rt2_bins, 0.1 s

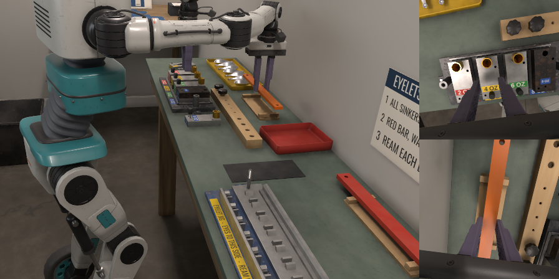R 603 -162 79, 0 0 -100, -95 32 0, 28. L 447 91 101, 0 0 -100, -32 -95 0, 39. Base. Camera -329 -1246 566, 50 74 -44, 84 -53 6

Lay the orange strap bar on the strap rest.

0 128 128 126 128 128 128 254 128 128 128 128 128 128 177 128 128 128
